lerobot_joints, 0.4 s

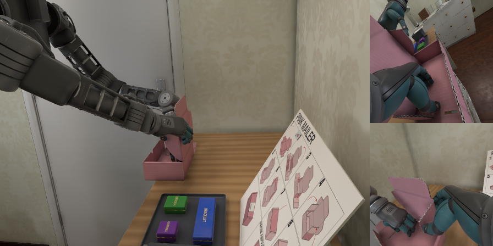R joints 67 52 -110 108 -17 -18 144, 489 -65 971, 0 70 -71, 99 8 8, 44, tips 15 15 124, 21 76 125, 4 74 125, -13 74 121. L joints 20 25 -41 82 63 -61 -63, 474 87 838, 5 -1 -100, -10 99 -1, 51, tips 15 -14 124, 21 -79 126, 4 -80 125, -12 -80 122. Torso joints 659. Base. Camera 535 -976 1283, -1 96 -28, 100 -1 -7
{"right_j1.pos": 67.5, "right_j2.pos": 51.7, "right_j3.pos": -109.8, "right_j4.pos": 108.2, "right_j5.pos": -16.7, "right_j6.pos": -18.2, "right_j7.pos": 143.9, "right_grip.pos": 46, "right_thumb_x.pos": 15.0, "right_thumb_y.pos": 15.4, "right_thumb_z.pos": 124.1, "right_index_x.pos": 20.9, "right_index_y.pos": 75.5, "right_index_z.pos": 124.9, "right_middle_x.pos": 3.9, "right_middle_y.pos": 73.7, "right_middle_z.pos": 125.0, "right_ring_x.pos": -12.7, "right_ring_y.pos": 74.1, "right_ring_z.pos": 121.5, "left_j1.pos": 20.2, "left_j2.pos": 24.7, "left_j3.pos": -40.9, "left_j4.pos": 82.4, "left_j5.pos": 63.3, "left_j6.pos": -60.5, "left_j7.pos": -62.6, "left_grip.pos": 53, "left_thumb_x.pos": 15.1, "left_thumb_y.pos": -14.0, "left_thumb_z.pos": 124.2, "left_index_x.pos": 21.0, "left_index_y.pos": -79.3, "left_index_z.pos": 125.6, "left_middle_x.pos": 4.2, "left_middle_y.pos": -79.7, "left_middle_z.pos": 125.3, "left_ring_x.pos": -12.4, "left_ring_y.pos": -80.1, "left_ring_z.pos": 121.8, "t1.pos": 658.6, "forward.pos": 0.0, "left.pos": 0.0, "turn_left.pos": 0.0}

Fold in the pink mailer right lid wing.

{"right_j1.pos": 61.7, "right_j2.pos": 55.7, "right_j3.pos": -106.4, "right_j4.pos": 114.3, "right_j5.pos": -19.2, "right_j6.pos": -32.6, "right_j7.pos": 148.8, "right_grip.pos": 45, "right_thumb_x.pos": 15.3, "right_thumb_y.pos": 17.8, "right_thumb_z.pos": 124.1, "right_index_x.pos": 20.9, "right_index_y.pos": 75.7, "right_index_z.pos": 124.8, "right_middle_x.pos": 3.9, "right_middle_y.pos": 76.1, "right_middle_z.pos": 125.1, "right_ring_x.pos": -12.7, "right_ring_y.pos": 75.9, "right_ring_z.pos": 121.4, "left_j1.pos": 19.4, "left_j2.pos": 24.4, "left_j3.pos": -41.2, "left_j4.pos": 80.8, "left_j5.pos": 63.6, "left_j6.pos": -59.4, "left_j7.pos": -64.3, "left_grip.pos": 37, "left_thumb_x.pos": 15.3, "left_thumb_y.pos": -20.1, "left_thumb_z.pos": 123.9, "left_index_x.pos": 20.8, "left_index_y.pos": -76.8, "left_index_z.pos": 125.7, "left_middle_x.pos": 4.1, "left_middle_y.pos": -79.1, "left_middle_z.pos": 124.9, "left_ring_x.pos": -12.5, "left_ring_y.pos": -79.8, "left_ring_z.pos": 121.8, "t1.pos": 657.8, "forward.pos": 0.1, "left.pos": 0.0, "turn_left.pos": 0.0}
